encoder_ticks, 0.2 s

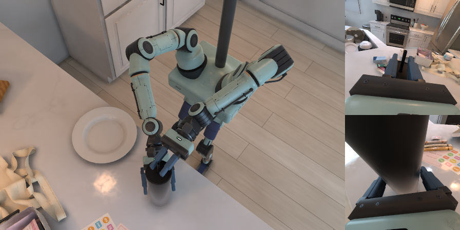R joints -9 55 31 79 59 -8 75, 579 197 95, 61 67 -43, 74 -68 0, 89. L joints 11 12 22 107 31 -29 129, 581 197 286, 99 3 -15, 3 -100 0, 28. Torso joints 331. Camera 860 455 1186, -43 -33 -84, -63 77 2
1951,2676,2405,2951,2716,1957,2897,89,2168,2180,2302,3260,2400,1715,3511,28,331

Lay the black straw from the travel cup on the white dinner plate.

1947,2682,2402,2943,2717,1957,2895,89,2168,2184,2301,3255,2400,1717,3509,28,331
